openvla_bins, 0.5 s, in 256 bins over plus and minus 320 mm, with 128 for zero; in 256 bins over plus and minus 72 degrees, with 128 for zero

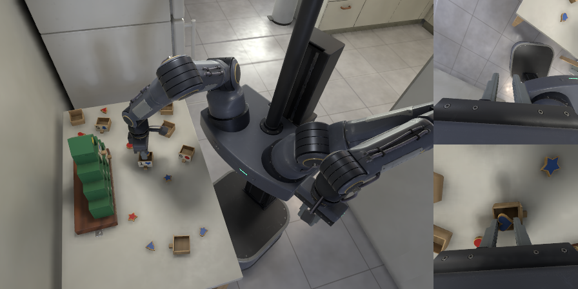R -282 32 1153, -6 60 80, 7 80 -59, 28. L 239 190 777, -7 60 80, -68 -61 40, 25. Base. Camera 1012, 7 -60 -80

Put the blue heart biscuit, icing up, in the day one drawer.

128 132 131 128 128 128 59 128 128 128 128 128 128 58 128 128 128
